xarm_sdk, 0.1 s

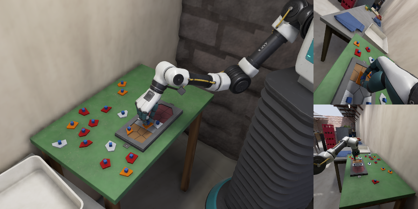R 592 -240 934, 4 -2 -100, 92 40 3, 2, tips 15 34 124, 16 57 125, 6 45 64, -10 42 58, -22 41 52. Base. Camera 902 539 1726, -31 -70 -64, -92 38 3
arm.set_servo_cartesian([591.7, -239.8, 934.1, 178.5, 2.0, 113.3])
arm.set_gripper_position(18)
arm.move_thumb(15.2, 33.8, 124.3)
arm.move_index(16.2, 57.0, 125.3)
arm.move_middle(6.4, 44.7, 64.2)
arm.move_ring(-10.3, 41.6, 57.7)
arm.move_little(-21.7, 41.1, 52.1)
base.move(0.0, 0.0, 0.0)

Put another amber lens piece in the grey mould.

arm.set_servo_cartesian([599.0, -224.8, 927.2, 178.5, 1.9, 118.3])
arm.set_gripper_position(0)
arm.move_thumb(16.0, 40.4, 122.5)
arm.move_index(17.6, 50.7, 122.9)
arm.move_middle(6.4, 44.6, 64.0)
arm.move_ring(-10.4, 41.7, 57.6)
arm.move_little(-21.1, 40.3, 52.6)
